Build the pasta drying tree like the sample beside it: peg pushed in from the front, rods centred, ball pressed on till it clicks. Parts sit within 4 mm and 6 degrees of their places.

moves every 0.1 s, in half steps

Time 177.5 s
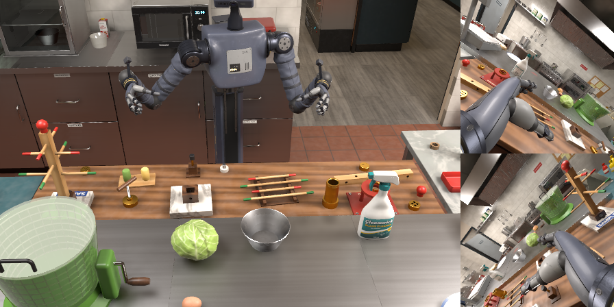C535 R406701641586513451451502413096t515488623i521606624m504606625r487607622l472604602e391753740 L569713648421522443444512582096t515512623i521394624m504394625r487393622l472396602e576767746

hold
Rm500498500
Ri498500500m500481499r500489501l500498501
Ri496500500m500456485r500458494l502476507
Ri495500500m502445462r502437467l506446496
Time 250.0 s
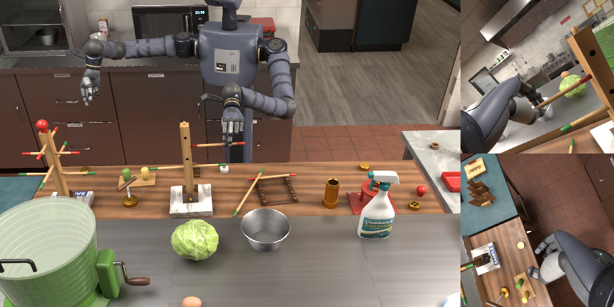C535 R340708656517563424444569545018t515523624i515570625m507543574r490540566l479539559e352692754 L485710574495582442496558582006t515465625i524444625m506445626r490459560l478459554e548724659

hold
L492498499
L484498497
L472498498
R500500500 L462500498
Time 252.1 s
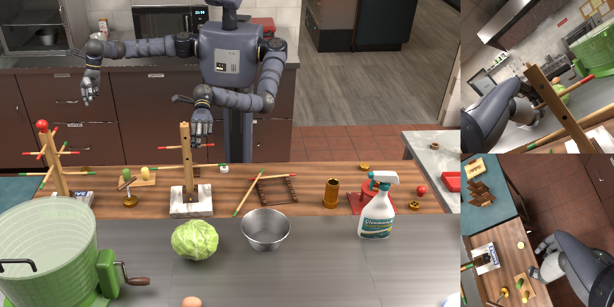C535 R340708656517563424444569545018t515523624i515570625m507543574r490540566l479539559e352692754 L458710572495582442496558582011t515468625i524442626m506442626r490459560l478459554e524716658

Lt500505500i500493500m500493500r500500502l500500501
L502500500t500502500r500501504l500501503
Lr500501504l501502503
Lr500500504l501501503
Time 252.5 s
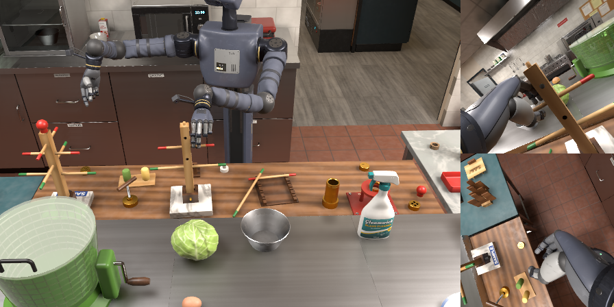C535 R340708656517563424444569545018t515523624i515570625m507543574r490540566l479539559e352692754 L458710572495582442496558582020t515471625i524436626m506436626r490460563l479461557e524716658

Lr500500502l500500502
Lr500500502l500500502
hold
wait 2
L499494504
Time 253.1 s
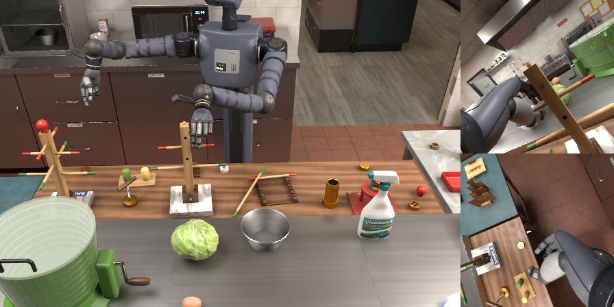C535 R340708656517563424444569545018t515523624i515570625m507543574r490540566l479539559e352692754 L458710572495582442496558582020t515471625i524436626m506436626r491460566l479461559e524716658

L501488508
L507484519500502498500
L520484538500508498500
L539500549500518498500e571532499
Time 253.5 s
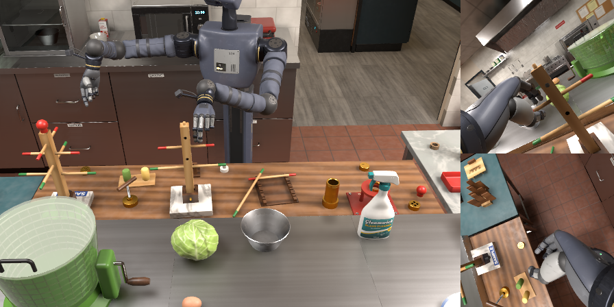C535 R340708656517563424444569545018t515523624i515570625m507543574r490540566l479539559e352692754 L460707578493581442500558582020t515471625i524436626m506436626r491460566l479461559e527718658

L556526554501528496500
L568546557501536494500
L569552560501538494500
L568552559499536494500
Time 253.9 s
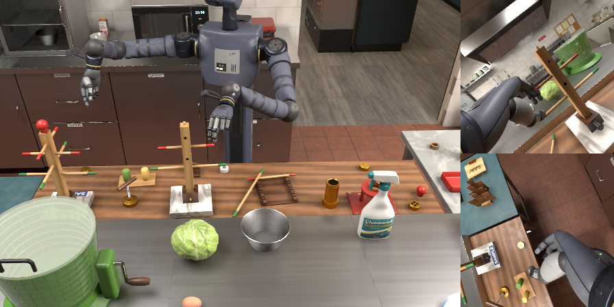C535 R341708656517563424443569545018t515523624i515570625m507543574r490540566l479539559e352692754 L474716591482582445523557578020t515471625i524436626m506436626r491460566l479461559e551729662

L568552559501536494500e629522545
L568550559501538494500
L568550559501538494500
L568552559501536494500
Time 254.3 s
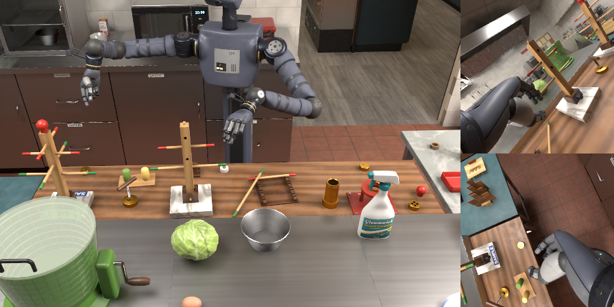C535 R340708656517563424444569545018t515523624i515570625m507543574r490540566l479539559e352692754 L487726602473583451544556570020t515471625i524436626m506436626r491460566l479461559e579732673

L568550557501536494500
L568550557501538494500
L566552557501538494500
L563548552503534496500
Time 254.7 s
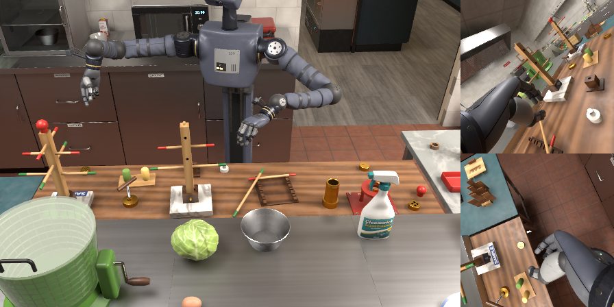C535 R341708656517563424444569545018t515523624i515570625m507543574r490540566l479539559e352692754 L503739617464584460566553553020t515471625i524436626m506436626r491460566l479461559e603722687

L554540545503530496500
L546536540501526496500e548424532
L543532535501522496500e536436528
L540528529500520498500e526462528
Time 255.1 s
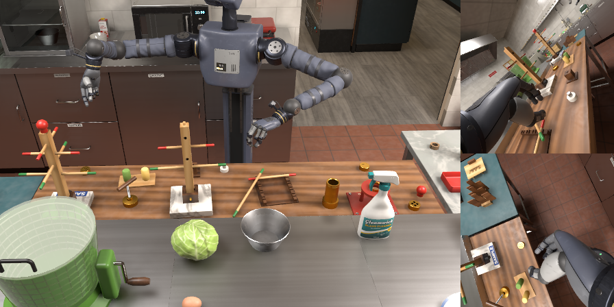C535 R340708656517563424444569545018t515523624i515570625m507543574r490540566l479539559e352692754 L513746626460586468577551540020t515471625i524436626m506436626r491460566l479461559e614707695

L536526528500518498500e518488529
L534526528501518496500e515502531
L539530535501522496500
L548538542501528496500
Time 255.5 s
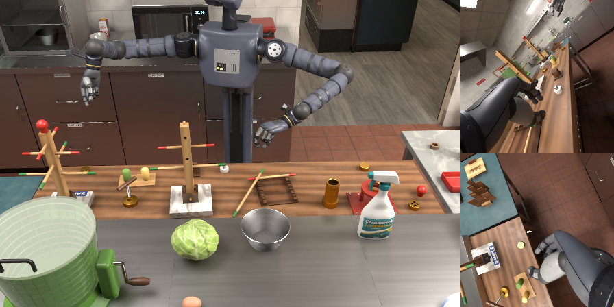C535 R340708656517563424443569545018t515523624i515570625m507543574r490540566l479539559e352692754 L521753633457587475583549527020t515471625i524436626m506436626r491460566l479461559e618705702

L557544550501532496500
L560546554501536496500
L560544554499536496500
L555542547499532496500
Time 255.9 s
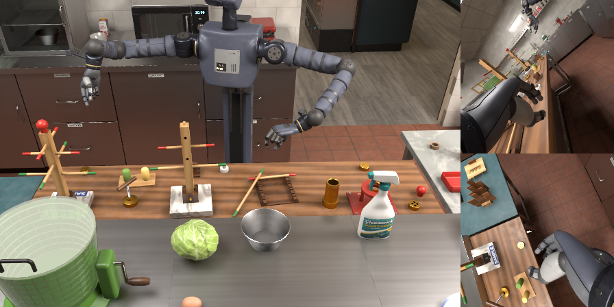C535 R341708656517563424443569545018t515523624i515570625m507543574r490540566l479539559e352692754 L535763645455588486589546505020t515471625i524436626m506436626r491460566l479461559e621702708

L544534539501526496500
L530524527501518496500
L518514515501510496500
L507506507
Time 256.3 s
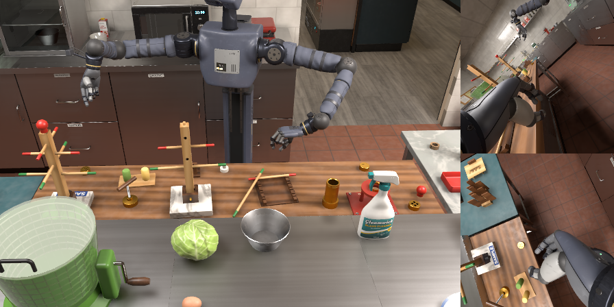C535 R341708656517563424443569545018t515523624i515570625m507543574r490540566l479539559e352692754 L540767650456589491590544495020t515471625i524436626m506436626r491460566l479461559e621700709

hold
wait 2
R500498500 L500498500
R500486500e500484502 L500486500e500490502
R500470500e500466502 L500470500e500472502
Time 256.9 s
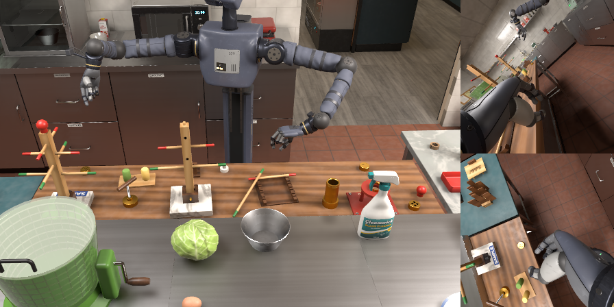C535 R340707656517563424443569545018t515523624i515570625m507543574r490540566l479539559e352691754 L540766650456589491590544495020t515471625i524436626m506436626r491460566l479461559e621699709

R500456500e500456500 L500458500e500456500
R500448502e500454498 L500448500e500450500
R500444500e500452498 L500444500e502446500
R500454500e500458498 L500454500e502454500
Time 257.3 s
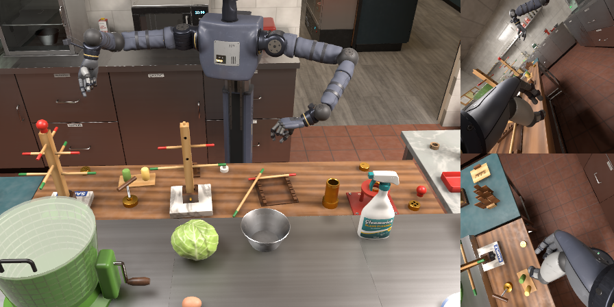C535 R340695656517563424443569545018t515523624i515570625m507543574r490540566l479539559e352680753 L540755650456589491590544495020t515471625i524436626m506436626r491460566l479461559e621688709

R500468500e500468500 L500468500e500468500
R500472500e500470502 L500472500e500472502
R500478500e499468506 L500478500e498476500
hold
